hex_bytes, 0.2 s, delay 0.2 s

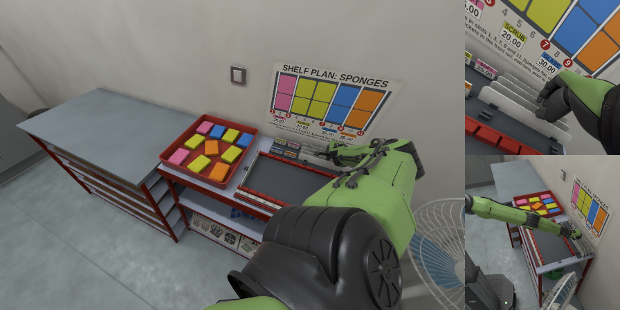R 472 644 621, 15 95 26, 43 -30 85, 12, tips 15 33 124, 23 60 125, 6 61 126, -10 40 66. Base. Head -49 46. Camera 723, 0 72 70, 100 0 0

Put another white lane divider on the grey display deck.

7FF7EC8148038097F7DF2800800800800800800800800800800800800800800800800800
